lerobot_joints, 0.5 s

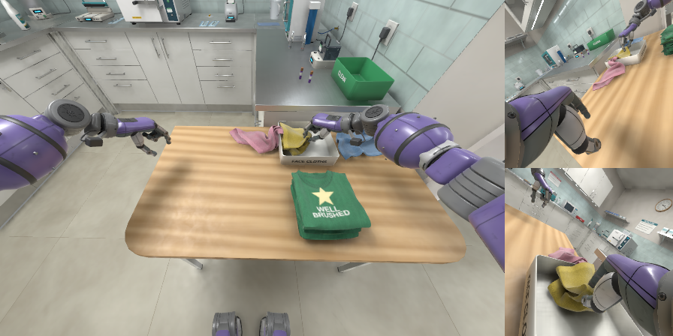R joints 86 41 -67 52 125 -44 -71, 663 -220 865, 22 27 -94, 59 73 35, 0, tips 15 38 123, 17 59 125, 7 45 63, -10 43 56. L joints 73 61 -49 80 102 -51 -38, 573 311 905, 7 -18 -98, -76 63 -17, 27, tips 15 -17 125, 15 -76 126, 6 -43 74, -10 -40 66. Torso joints 432. Base. Head 0 52. Camera 161 0 1308, 62 0 -78, 0 -100 0
{"right_j1.pos": 85.6, "right_j2.pos": 40.8, "right_j3.pos": -66.8, "right_j4.pos": 52.5, "right_j5.pos": 125.2, "right_j6.pos": -43.8, "right_j7.pos": -71.2, "right_grip.pos": 0, "right_thumb_x.pos": 15.2, "right_thumb_y.pos": 37.9, "right_thumb_z.pos": 123.4, "right_index_x.pos": 16.5, "right_index_y.pos": 58.7, "right_index_z.pos": 124.7, "right_middle_x.pos": 6.6, "right_middle_y.pos": 45.3, "right_middle_z.pos": 62.6, "right_ring_x.pos": -10.2, "right_ring_y.pos": 43.4, "right_ring_z.pos": 55.6, "left_j1.pos": 72.7, "left_j2.pos": 61.0, "left_j3.pos": -48.6, "left_j4.pos": 80.0, "left_j5.pos": 102.0, "left_j6.pos": -51.2, "left_j7.pos": -38.3, "left_grip.pos": 29, "left_thumb_x.pos": 15.2, "left_thumb_y.pos": -17.4, "left_thumb_z.pos": 124.6, "left_index_x.pos": 15.3, "left_index_y.pos": -76.3, "left_index_z.pos": 125.6, "left_middle_x.pos": 6.5, "left_middle_y.pos": -43.2, "left_middle_z.pos": 74.4, "left_ring_x.pos": -9.8, "left_ring_y.pos": -40.1, "left_ring_z.pos": 65.8, "t1.pos": 432.5, "forward.pos": 0.0, "left.pos": 0.0, "turn_left.pos": 0.0, "pan.pos": -0.1, "tilt.pos": 51.7}

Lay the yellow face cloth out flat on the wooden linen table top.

{"right_j1.pos": 86.0, "right_j2.pos": 42.6, "right_j3.pos": -70.1, "right_j4.pos": 54.1, "right_j5.pos": 121.1, "right_j6.pos": -41.7, "right_j7.pos": -65.7, "right_grip.pos": 0, "right_thumb_x.pos": 17.0, "right_thumb_y.pos": 54.5, "right_thumb_z.pos": 117.1, "right_index_x.pos": 18.8, "right_index_y.pos": 41.8, "right_index_z.pos": 118.4, "right_middle_x.pos": 6.5, "right_middle_y.pos": 44.5, "right_middle_z.pos": 63.3, "right_ring_x.pos": -10.2, "right_ring_y.pos": 43.5, "right_ring_z.pos": 55.7, "left_j1.pos": 72.7, "left_j2.pos": 61.0, "left_j3.pos": -48.6, "left_j4.pos": 80.0, "left_j5.pos": 101.9, "left_j6.pos": -51.2, "left_j7.pos": -38.3, "left_grip.pos": 28, "left_thumb_x.pos": 15.4, "left_thumb_y.pos": -17.2, "left_thumb_z.pos": 124.6, "left_index_x.pos": 15.3, "left_index_y.pos": -76.1, "left_index_z.pos": 125.6, "left_middle_x.pos": 6.4, "left_middle_y.pos": -43.2, "left_middle_z.pos": 74.5, "left_ring_x.pos": -9.8, "left_ring_y.pos": -40.1, "left_ring_z.pos": 65.9, "t1.pos": 432.5, "forward.pos": -0.1, "left.pos": 0.2, "turn_left.pos": 0.0, "pan.pos": -0.1, "tilt.pos": 51.7}
